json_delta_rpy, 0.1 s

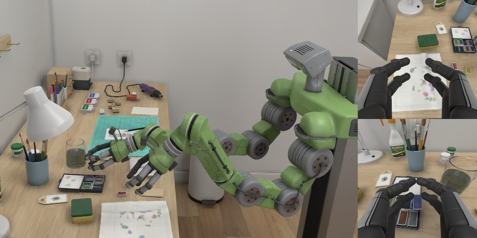R 844 61 77, 92 7 -40, 8 -100 0, 0, tips 18 -10 144, 18 6 143, -18 15 146, -18 -15 146. L 670 339 150, 67 0 -74, 0 -100 0, 30, tips 18 23 146, 18 -23 146, -18 -23 146, -18 23 146. Camera 630 1473 811, -7 -93 -37, -100 5 5

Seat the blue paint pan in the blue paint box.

{"right": {"position": {"x": 3.1, "y": 9.2, "z": -3.3}, "rotation": {"roll": 0.1, "pitch": -0.9, "yaw": -1.3}}, "left": {"position": {"x": 0.0, "y": 0.1, "z": 0.0}}}
